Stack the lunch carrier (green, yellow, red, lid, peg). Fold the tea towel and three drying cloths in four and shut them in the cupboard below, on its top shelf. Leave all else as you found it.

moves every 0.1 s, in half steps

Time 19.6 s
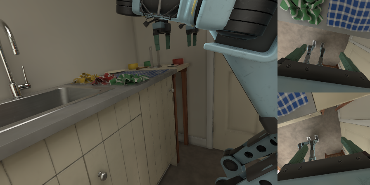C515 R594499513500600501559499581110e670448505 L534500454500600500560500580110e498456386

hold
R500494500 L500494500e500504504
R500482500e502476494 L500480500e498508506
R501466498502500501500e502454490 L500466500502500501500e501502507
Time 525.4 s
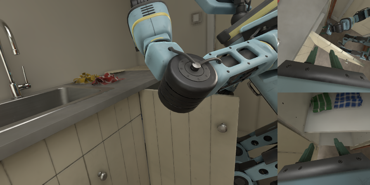C515 R529613463436573526538500593060e632584481 L515515404515588545595500469040e521518323

R569488475498496495500
R569488475498494495478e546512509
R564490477498494495500e539508510
R556490480498496495500
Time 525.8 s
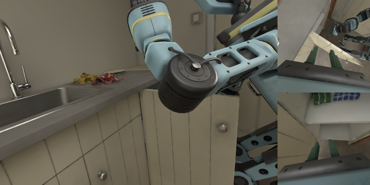C515 R544611458438576522534500594031e642587483 L515515404515588545595500469040e521518323

R539494486
R521496492499498497500
hold
hold
hold
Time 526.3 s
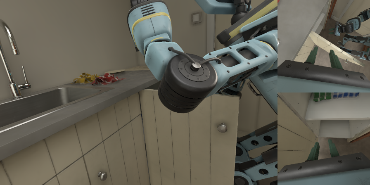C515 R548610456439577521533500594031e645588483 L515515404515588545595500469040e521518323

hold
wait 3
R497496501 L500496500
R497486501e497488503 L500488500e500494504
R499474502502500501500e499474502 L500476500e501484507
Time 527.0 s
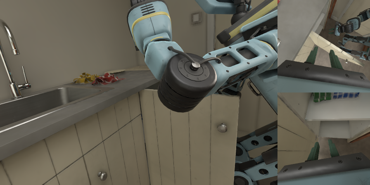C515 R548609456439577521533500594031e645587483 L515514404515588545595500469040e521517324

R500464500e499462502 L500462500e501472507
R500456500e499458502 L502454501e501464509
R499446502e496456500 L503446499e500458511
R500446500e497458501 L500446500501500503500e501458509
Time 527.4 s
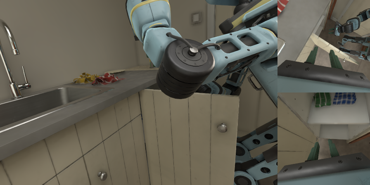C515 R547598457439576522533500594031e644578483 L516503404515588545595500469040e521509326

R498454499e497458501 L500452500e501460507
R498458499e499458502 L500458500500500500500e503462503
R499458502499500502500e501458503 L500458500e504460502
R499462502e502458501 L500462500e504462502
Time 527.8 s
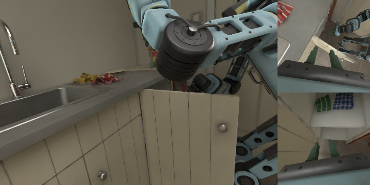C515 R547588457439576521533500594031e644569484 L516493404514588546595501469040e521500327

R500460500e500456500 L500460500e506460502
R500458500e499454502 L500458500e506458501
R500458500e499454502 L500460500e506458501
R500458500e500454500 L500458500e506458501
